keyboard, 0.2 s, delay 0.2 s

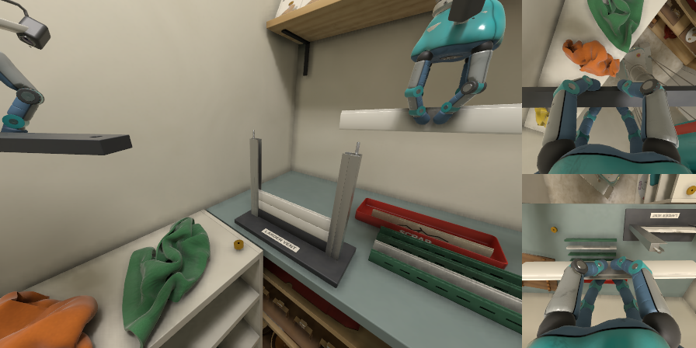R 258 12 276, 2 100 -3, -5 3 100, 11, tips 0 -12 122, 12 0 123, 0 13 123, -13 0 123. L -274 26 163, 1 100 1, 79 -1 61, 37, tips 0 25 122, 25 0 122, 0 -25 122, -24 0 122. Base. Head -12 21. Camera 364, 0 36 93, 100 0 0

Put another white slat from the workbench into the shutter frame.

R> a37 r1 w31 x11 L> x15
